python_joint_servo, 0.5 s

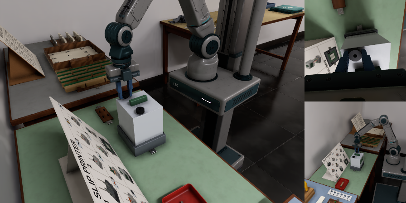R joints 15 22 20 112 -10 48 -70, 514 9 194, 0 0 -100, -98 18 0, 28. Torso joints 494. Base. Camera 853 615 610, -51 -66 -55, -78 62 -2
arm.servo_j([0.261, 0.381, 0.343, 1.950, -0.175, 0.838, -1.217])
arm.gripper.move(0.028)
torso.move(0.494)
base.move(0.000, 0.000, 0.000)

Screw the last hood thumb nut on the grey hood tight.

arm.servo_j([0.062, 0.359, 0.097, 1.960, -0.050, 0.816, -0.176])
arm.gripper.move(0.000)
